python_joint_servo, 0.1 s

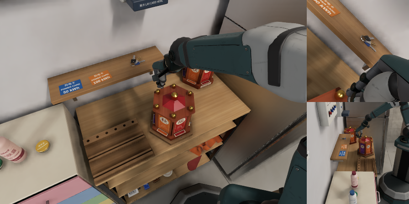R joints 53 13 111 24 0, 390 -408 221, -5 6 -100, 61 -79 -8, 0, tips 15 42 124, 23 48 125, 6 49 125. Torso joints 576. Base. Camera 317 54 730, 13 -58 -80, -98 -20 -1
arm.servo_j([0.920, 0.225, 1.929, 0.427, -0.007])
arm.gripper.move(0.000)
arm.move_thumb(0.015, 0.042, 0.124)
arm.move_index(0.023, 0.048, 0.125)
arm.move_middle(0.006, 0.049, 0.125)
torso.move(0.576)
base.move(0.000, 0.000, 0.000)

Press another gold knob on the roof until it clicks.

arm.servo_j([0.898, 0.234, 1.936, 0.410, -0.002])
arm.move_thumb(0.016, 0.045, 0.123)
arm.move_index(0.023, 0.049, 0.125)
arm.move_middle(0.006, 0.050, 0.125)
